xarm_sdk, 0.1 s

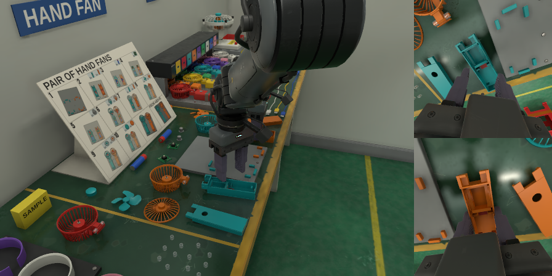R 87 -165 18, 0 0 -100, 4 -100 0, 40. L 94 121 65, 0 0 -100, -57 -82 0, 49. Base. Camera -68 736 524, 29 -81 -50, -94 -33 -2
right.set_servo_cartesian([87.2, -165.3, 18.2, 179.9, 0.1, 2.3])
right.set_gripper_position(361)
left.set_servo_cartesian([94.0, 121.4, 65.0, -179.9, 0.2, -34.7])
left.set_gripper_position(443)
base.move(0.0, 0.0, 0.0)

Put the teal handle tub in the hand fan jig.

right.set_servo_cartesian([87.1, -165.3, 18.4, 179.9, 0.1, 2.3])
right.set_gripper_position(306)
left.set_servo_cartesian([92.0, 121.0, 65.1, -180.0, 0.0, -14.3])
base.move(-0.1, 0.1, 0.0)
